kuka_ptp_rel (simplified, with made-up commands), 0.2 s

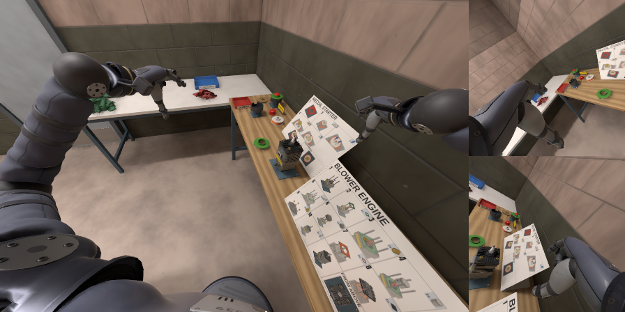R joints 94 57 -81 114 46 -71 65, 613 -240 1270, 36 -1 -93, 93 -6 36, 55, tips 15 -1 124, 15 94 126, 6 44 75, -10 41 66, -21 39 60. L joints 38 66 -4 128 57 -77 33, 519 329 1325, 47 -5 -88, -88 8 -47, 96, tips 15 13 123, 24 -106 124, 6 -106 126, -10 -40 66, -22 -39 60. Torso joints 841. Base. Camera 127 22 1553, 66 19 -72, 27 -96 0

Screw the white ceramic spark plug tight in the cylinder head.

R: PTP_REL {A1 1.50, A2 7.95, A3 2.84, A4 7.13, A5 1.02, A6 0.99, A7 -2.19}
R: GRIP(54.7)
L: PTP_REL {A1 -0.12, A2 0.04, A3 0.10, A4 -0.03, A5 0.04, A6 0.07, A7 -0.04}
